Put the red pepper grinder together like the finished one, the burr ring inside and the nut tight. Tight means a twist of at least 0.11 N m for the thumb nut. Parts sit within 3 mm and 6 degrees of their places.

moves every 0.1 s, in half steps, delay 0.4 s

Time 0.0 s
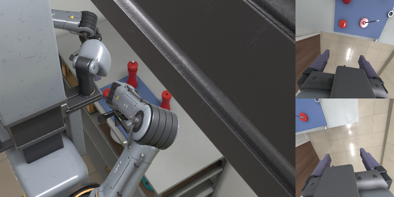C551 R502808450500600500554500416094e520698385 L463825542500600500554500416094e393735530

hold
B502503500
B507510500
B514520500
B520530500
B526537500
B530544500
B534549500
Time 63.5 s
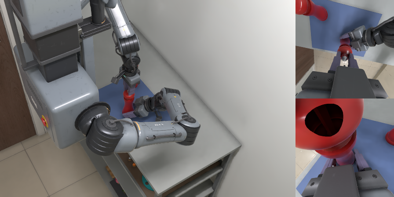C551 R502886537427564523530500595058e557803454 L504848536500600500558500418025e472727579

L500500500500402500500
L500500500500382500500e496518517
L500500500501382498500
L500500500501382498500
L500500500500382500500e497518515
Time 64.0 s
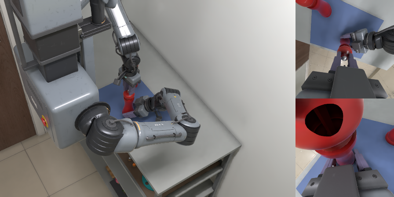C551 R502886537427564523530500595058e557803454 L504848536500600500576500436024e472727580

L500500500500382500500
L502500501500382500500
L500500500500382500500e497518512
L500500500500382500500
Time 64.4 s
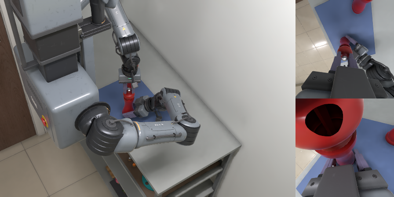C551 R502886537427564523530500595058e557803454 L504848536500600500598500520024e471732584

L500500500500382500500
L500500500500382500500e499516509
L500500500500382500500
L500500500500382500500
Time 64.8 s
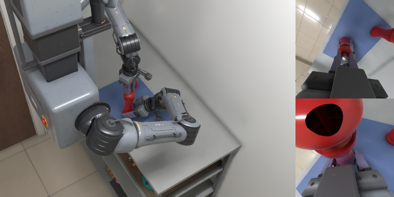C551 R502886537427564523530500595058e557803454 L504848536500600500545500589024e471736587

L500502500500382500500e498514506
L500500500502382501500
L500500500502382501500
L500500500500382500500
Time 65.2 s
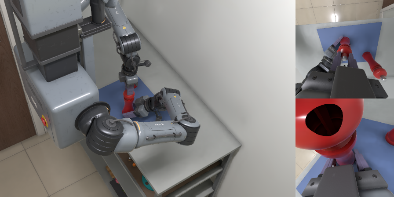C551 R502886537427564523530500595058e557802454 L504848536500600500459500591024e470740589

L500500500500382500500e497516508
L500500500500382500500
L500500500500382500500e499516504
L500500500500382500484
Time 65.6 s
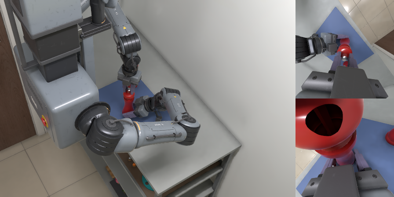C551 R502886537427564523530500595058e557803454 L504848536500600500403500524024e470744591

L500500500500384500500e499516504
L500500500500400500500
L500500500500482500500
L500502500500570500500e502486494
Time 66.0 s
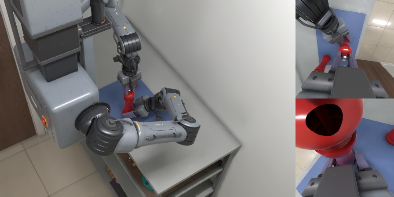C551 R502886537427564523530500595058e557802454 L504848536500600500421500439024e469748593

L500502500500610500500
L500502500500618500500
L500502500500620500500e503480492
L500502500500618500500
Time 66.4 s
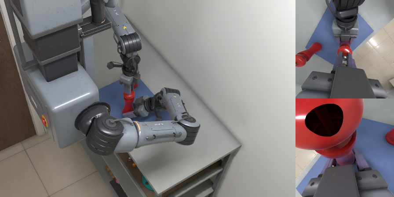C551 R502886537427564523530500595058e557802454 L504848536500600500449500414017e469751594

L500502500500618500500
L500502500501618498500
L500502500500618500500e504480491
L500502500500618500500
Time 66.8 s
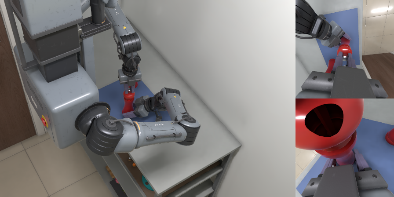C551 R502886537427564523530500595058e557803454 L504848536500600500401500486017e469746592

L500502500500620500500
L500502500500618500500e504482491
L500502500500618500500
L500502500500618500500e502480489
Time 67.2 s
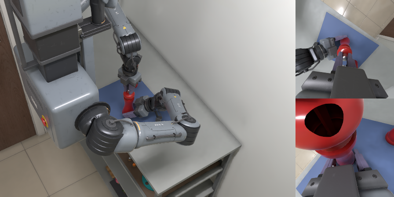C551 R502886537427564523530500595058e557803454 L504848536500600500420500560017e470743590

L500502500500618500500
L500502500500618500500e502480489
L500502500500618500500
L500502500500618500500
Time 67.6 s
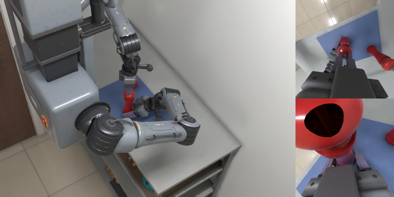C551 R502886537427564523530500595058e557802454 L504848536500600500509500600017e471739588

L500502500500618500500e502478487
L500502500500618500500
L500502500500618500500
L500502500500618500500e504480483
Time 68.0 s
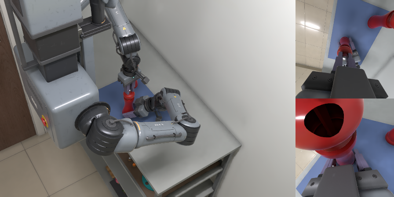C551 R502886537427564523530500595058e557803454 L504848536500600500583500555017e471735586

L500502500500618500500
L500500500500610500510
L500500500500568500508
L500500500500524500500
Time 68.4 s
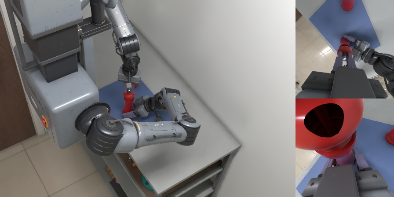C551 R502886537427564523530500595058e557803454 L504848536500600500595500469017e472731583

hold
hold
hold
hold
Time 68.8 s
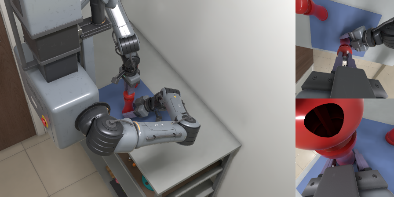C551 R502886537427564523530500595058e557803454 L504848536500600500558500418017e472727580

hold
L500500500500450500500e501504503
L500502500500400500500
L500502500500384500500
L498500499500382500500e497518515
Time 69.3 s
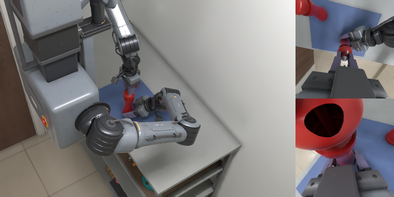C551 R502886537427564523530500595058e557803454 L504848536500600500557500418025e472727580

L500500500500382500500
L500500500500382500500
L500500500500382500500e497516512
L500500500500382500500
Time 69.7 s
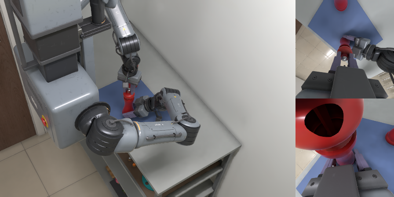C551 R502886537427564523530500595058e557803454 L504849536500600500593500464025e472730582

L500500500500382500500
L501500498500382500500
L500500500502382501500e502518508
L500500500502382501500
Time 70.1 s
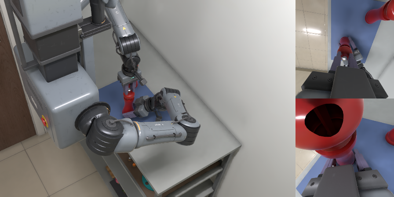C551 R502886537427564523530500595058e557803454 L504849536500600500580500560025e471734585

L500500500501382498500e498512506
L500500500501382498500
L500500500500382500500
L500500500500382500500e498518511
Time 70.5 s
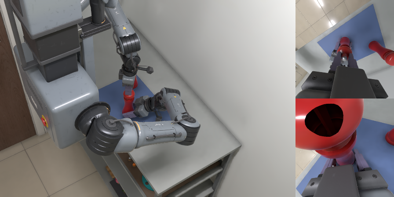C551 R502886537427564523530500595058e557803454 L504848536500600500502500600025e471739588

L500500500500382500500
L500500500500382500500e498516506
L500502500500382500500
L500500500500382500500e498516506
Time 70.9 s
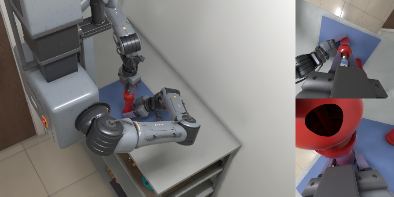C551 R502886537427564523530500595058e557803454 L504848536500600500423500564025e470743590

L500500500500382500500
L500500500500382500484e498514506
L498500499500382500500
L500500500500398500500
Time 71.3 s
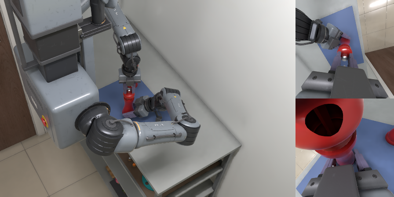C551 R502886537427564523530500595058e557803454 L504849536500600500400500491025e470746592

L500502500500482500500e500500500
L500502500500572500500
L500502500500612500500
L500502500500618500500e504480491
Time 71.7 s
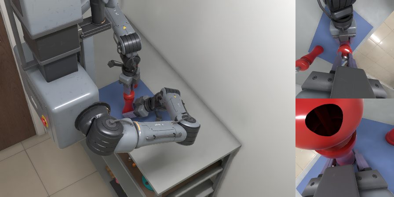C551 R502886537427564523530500595058e557803454 L504848536500600500454500411017e469750593

L500502500500620500500
L500502500500620500500
L500502500500620500500
L500502500500620500500e504480491
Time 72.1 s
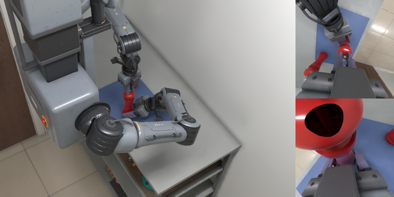C551 R502886537427564523530500595058e557803454 L504848536500600500418500443017e469749593

L500502500500618500500
L500502500500618500500
L500502500500618500500e504482491
L500502500500618500500
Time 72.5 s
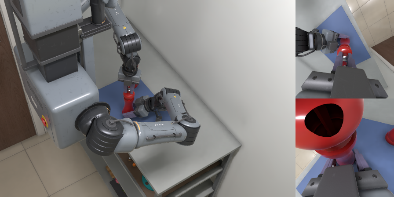C551 R502886537427564523530500595058e557803454 L504848536500600500405500530017e469746592

L500502500500618500500e503480488
L500502500500618500500
L500502500500618500500
L500502500500618500500e503480488
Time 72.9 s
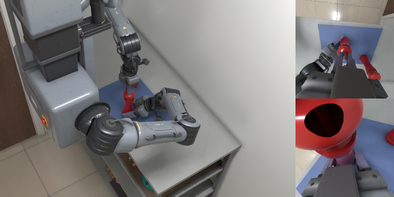C551 R502886537427564523530500595058e557803454 L504848536500600500465500593017e470741590

L500502500500618500500
L500502500500618500500
L500502500500618500500e503478488
L500502500500620500500
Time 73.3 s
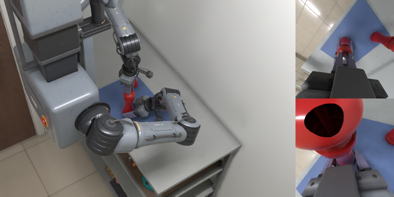C551 R502886537427564523530500595058e557803454 L504848536500600500551500586017e471737587

L500502500500620500500
L500502500500618500500e504480483
L500502500500616500500
L500502500500610500510
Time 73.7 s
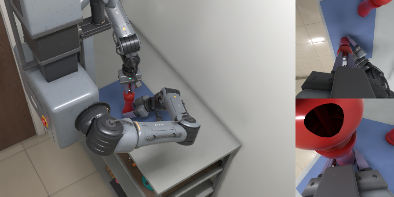C551 R502886537427564523530500595058e557803454 L504848536500600500599500514017e471733584

L500502500500568500508
L500502500500524500500
hold
hold
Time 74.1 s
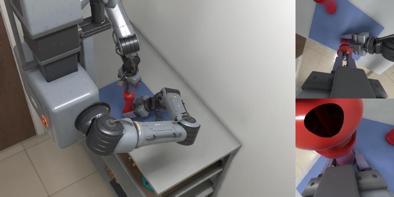C551 R502886537427564523530500595058e557803454 L504848536500600500573500432017e472728581

hold
hold
hold
L500500500500450500500e498502503
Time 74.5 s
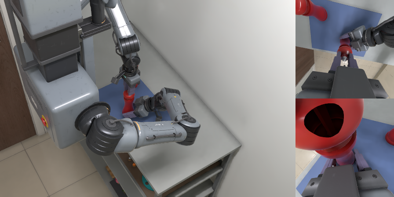C551 R502886537427564523530500595058e557803454 L504849536500600500557500418025e472728580

L500500500500400500500
L500500500500384500500
L500500500500382500500
L500500500500382500500e498516513
L500500500500382500500
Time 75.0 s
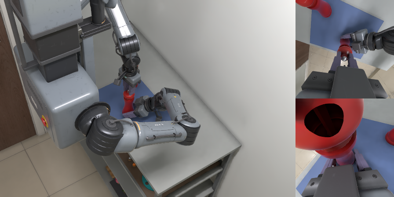C551 R502886537427564523530500595058e557803454 L504849536500600500577500436025e472728580

L500500500501382498500
L498500499500382500500e498518511
L500500500500382500500
L501500498500382500500
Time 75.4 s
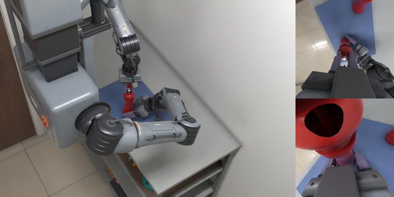C551 R502886537427564523530500595058e557803454 L504849536500600500598500520025e471732584

L500500500500382500500e498518511
L500500500500382500500
L500500500500382500500
L500500500500382500500e498516506
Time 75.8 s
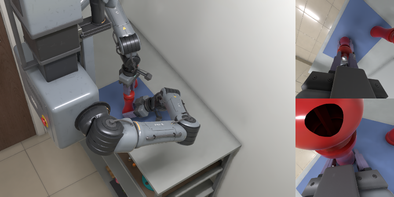C551 R502886537427564523530500595058e557802454 L504849536500600500546500589025e471736587

L500500500500382500500
L500500500502382501500
L500502500500382500500e501518506
L500500500500382500500
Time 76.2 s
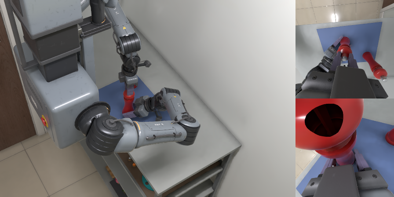C551 R502886537427564523530500595058e557802454 L504849536500600500459500591025e470741590

L500500500500382500500
L500500500500382500500e499518504
L498500499500382500500
L500500500500382500484e498510503
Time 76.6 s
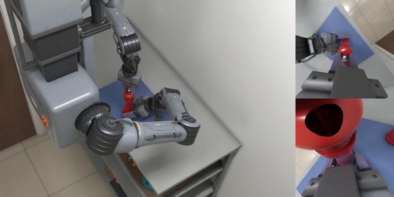C551 R502886537427564523530500595058e557802454 L504849536500600500403500524025e470745591

L500502500500382500500
L500500500500400500500
L500500500500482500500
L500500500500570500500e502488497
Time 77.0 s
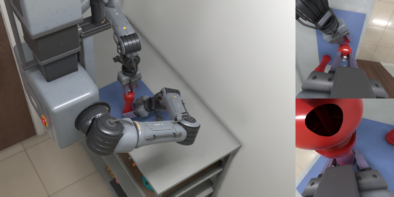C551 R502886537427564523530500595058e557802454 L504849536500600500421500439025e469749593

L500500500500610500500
L500500500500618500500e502480494
L500500500500618500500
L500500500500618500500
